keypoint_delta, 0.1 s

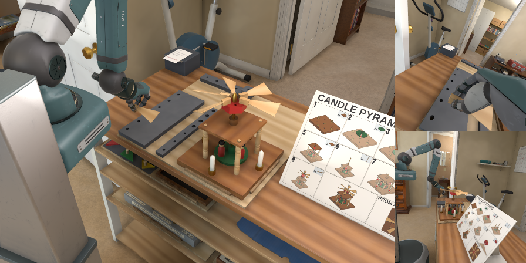R -212 713 1018, -21 95 25, 68 -4 73, 7, tips 14 36 125, 24 58 126, 6 59 125. Base. Camera 843, 0 63 78, 100 1 0

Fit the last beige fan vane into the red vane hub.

R535454496510500511503500498t502513496i499493498m500494498 B500500500
